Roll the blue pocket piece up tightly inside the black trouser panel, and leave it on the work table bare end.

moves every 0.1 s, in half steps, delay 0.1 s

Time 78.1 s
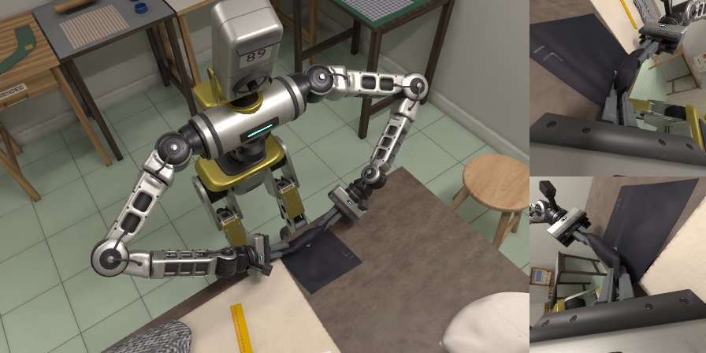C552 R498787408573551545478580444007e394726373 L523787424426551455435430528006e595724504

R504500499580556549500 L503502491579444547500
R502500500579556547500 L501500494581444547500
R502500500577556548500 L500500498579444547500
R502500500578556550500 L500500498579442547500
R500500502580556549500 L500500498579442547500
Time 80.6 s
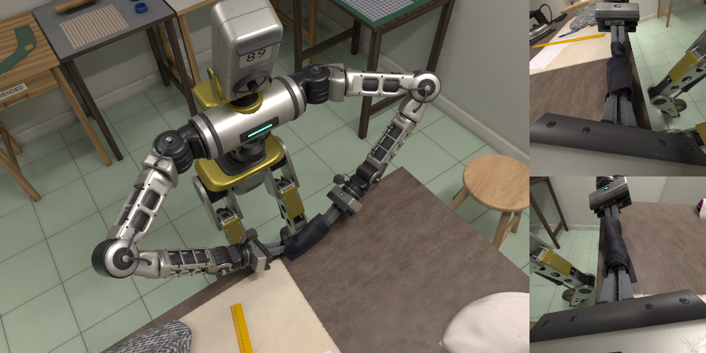C552 R496787410581544538550480416005e402715367 L523787426431544443449528582005e597710490

L502500500517488513500
L500500502507496505500
R500500498
hold
hold
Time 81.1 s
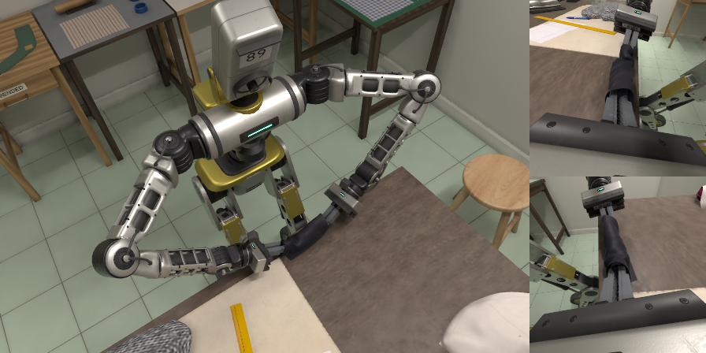C552 R496787410581544538550481415005e403714367 L523787426431544442444518581005e597710490

L502502500500500500510
L502502500500500500508
hold
L498498500
L500498500498502498500
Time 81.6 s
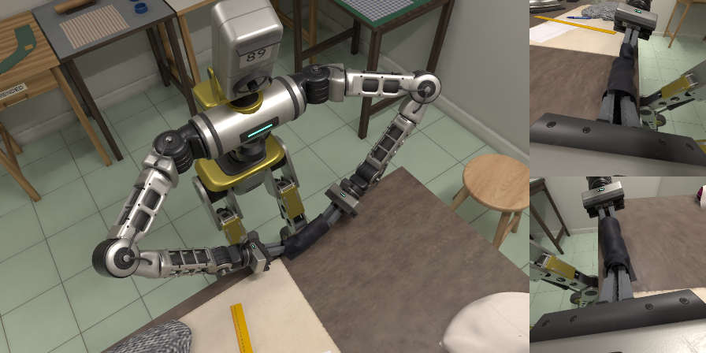C552 R496787410581544538550481415005e402714367 L523787426431544442444518581013e597710490

L505496503488508488500
L512492508474516476500
L525484518460526466500
L537478528450532460500
L540476530441540451500
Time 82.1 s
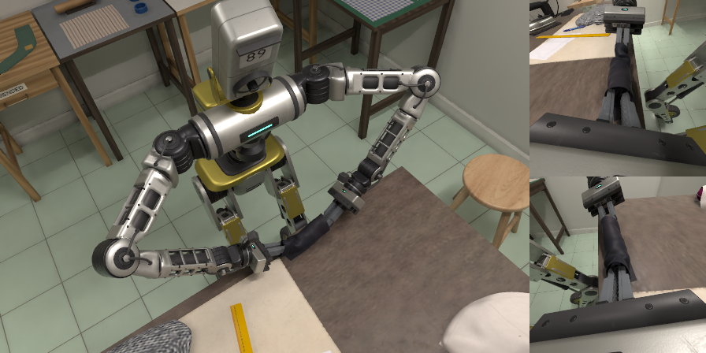C552 R496787410581544538550481415005e402714367 L528784429431544442467553578013e597708501

L535478526434548444500
L525480516429554441500e489500553
Re498500500 L514482508425556442500e489516542
L507486505423558444500e488524537
L505490505425558442523e490518524
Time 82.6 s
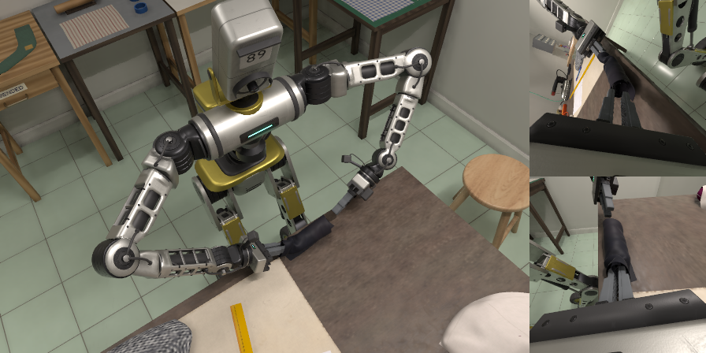C552 R496787410581544538550481415005e402714367 L534778433428543446531590531013e594710516

L498494498427556440500e498506502
L488496490429556439540
R500502500 L479498481429558439523
L474498476429560439528
L469500475431562441500
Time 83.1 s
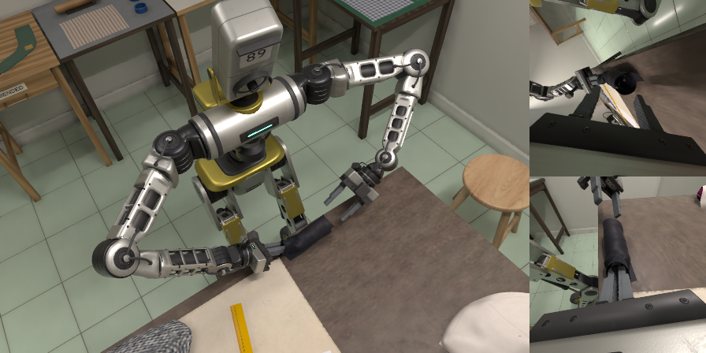C552 R496787410581544538550481415005e402714367 L531777431427551454568549446072e595711512

L469502475432562445500
L472524480435558450500
L475544484441550462500
L480544487464530478500
L484534491486510492476
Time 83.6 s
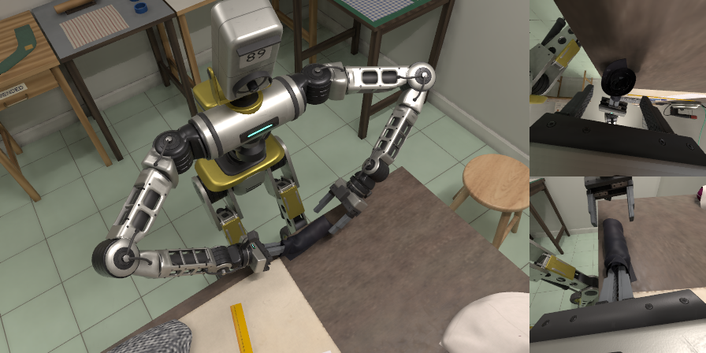C552 R496787410581544538550481415005e402714367 L523783425429558459534477409082e597716499

L491522497
L498510500502498502460
L500504502
L498506502500500500490
L498506502500500500490
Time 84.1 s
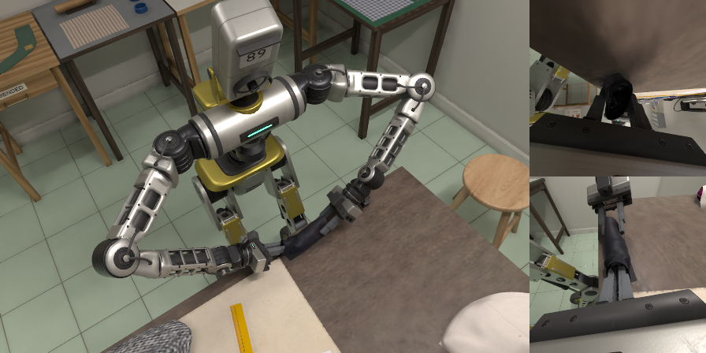C552 R496787410581544538550481415005e402714367 L522787425429557459533475409026e596718498

L500506502502500500490
L500506502502500500490
L500504502500500500490
hold
L500502500502500500492
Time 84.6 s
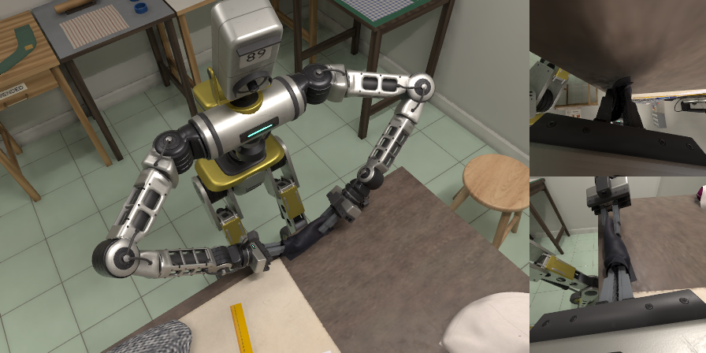C552 R496787410581544538550481415005e402714367 L522788425429557458533474409016e596719498

L500502500502500500492
L500502500500500500494
L500502500500500500494
L502504502
hold
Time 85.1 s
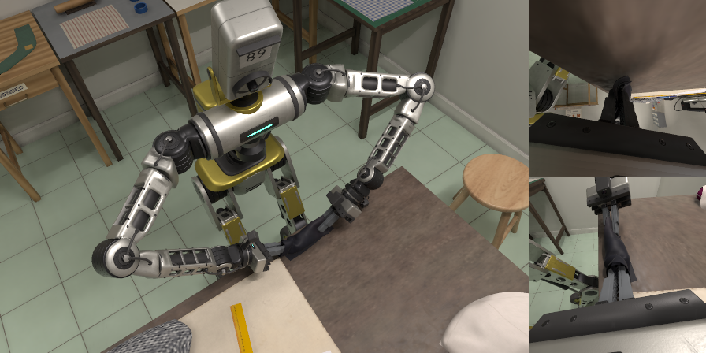C552 R496787410581544538550481415005e402714367 L521788425429557459533474409009e596719498

hold
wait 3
R500500500500502500510
hold
hold
hold
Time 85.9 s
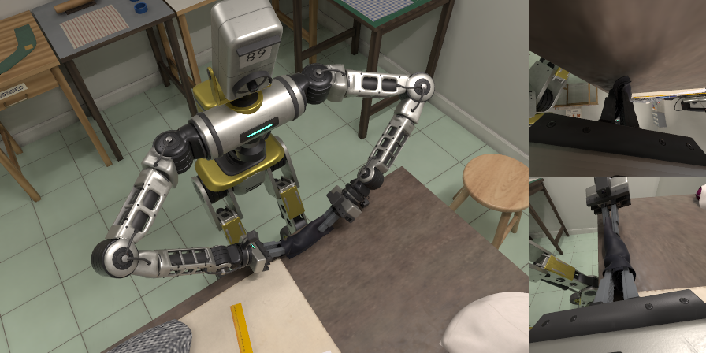C552 R496787410581544538549481415015e401715367 L521788425429557459533474409009e596719498

R500500500498498498500
R495498497486492492500
R488494492469484485500
R471484485454474478500
R457476477441468474500
R457474477434462469500
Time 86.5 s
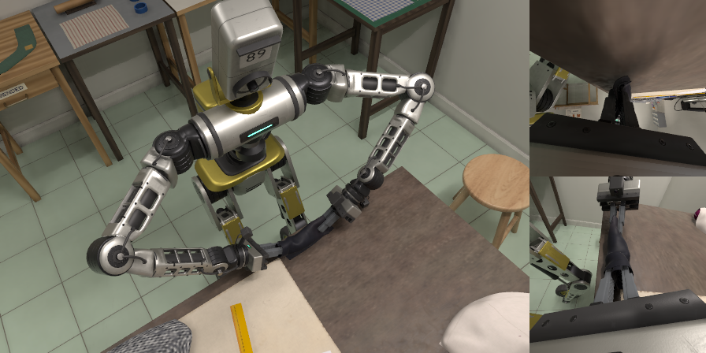C552 R490783406582544538557447438015e396709369 L521788425429557459533474409009e596719498

R462478480429456466500 L502504502504498499500
R466476481431456467500 L523504502517486507500
R473470482438458468500 L549504502534472519500
R475464484440458468500 L573502500543464525500
R473460484440460468500e446500542 L585502500547462524500
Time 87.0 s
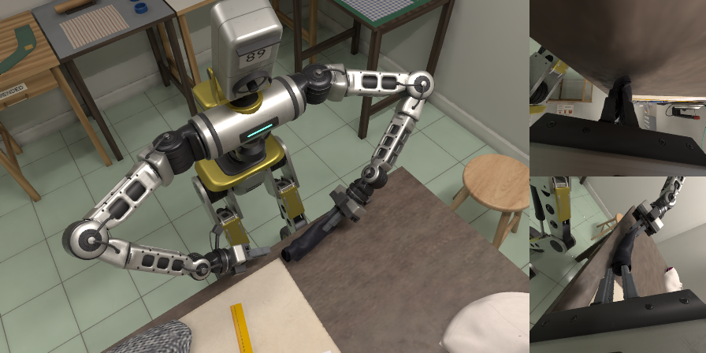C552 R481775401579543542545411507015e383705377 L530787425429557458550498413008e596717503

R473460484442460467500e443514548 L589504501547462524500e498488514
R475464486442460467511e455520544 L593504500545462525500e499484516
R482470489439462466500e466514538 L594502504545462527500
R486474492439462464512e478508528 L588500507547462526500
R488478492439464462500 L585502510545464527500
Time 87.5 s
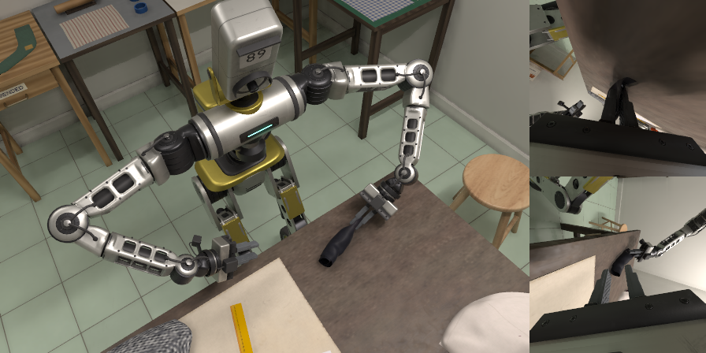C552 R476767398577544546508422562036e371708388 L552787426429557458569541440008e596714508

R491478493439464462512 L584502514544468529500
R491480495437464462500 L585502520544470533500
R493480495437464462511 L585502520544472533500
R493482495439464462500 L581502521544474531500
R495486497439464462511 L574500520544474531500
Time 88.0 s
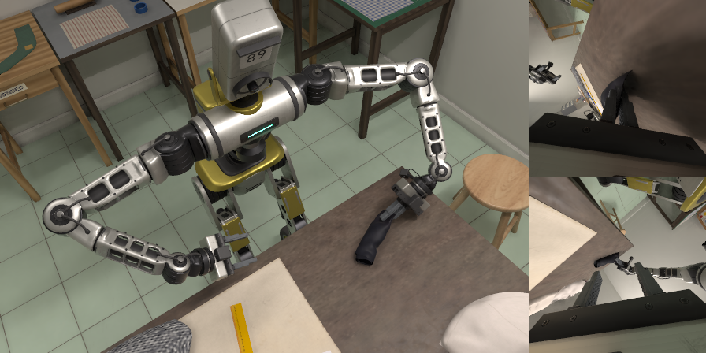C552 R473760396577544547456482588060e368708393 L577787431424552460560579489007e596714505

R495488497437466462500 L564500517544474531500
R495488497439466462500 L551500514544476529500
R498494498459476475500 L530500509530484519500
R500498500484492491500 L511500502512494508500
hold
